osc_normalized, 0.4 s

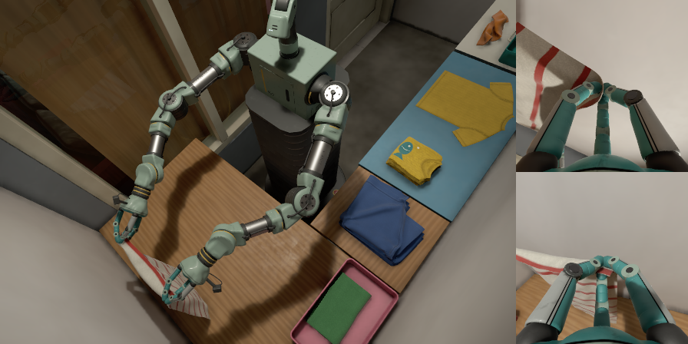R 869 -30 1249, 92 36 -17, 19 -77 -61, 0, tips 0 -3 148, 3 5 149, -10 5 147. L 872 240 1248, 98 -7 -17, 14 86 49, 0, tips 0 6 148, 8 -5 149, -7 -2 149. Base. Camera 647 613 2204, -23 -42 -88, -68 72 -16

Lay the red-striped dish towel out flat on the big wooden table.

[-0.122, 0.004, -0.159, -0.030, 0.042, 0.003, 0.37, 0.000, 0.000, 0.000, 0.000, 0.000, 0.000, 0.000, 0.000, 0.000, -0.124, 0.004, -0.152, 0.001, 0.057, -0.002, 0.81, 0.000, 0.000, 0.000, 0.000, 0.000, 0.000, 0.000, 0.000, 0.000, 0.000, 0.000, 0.000]
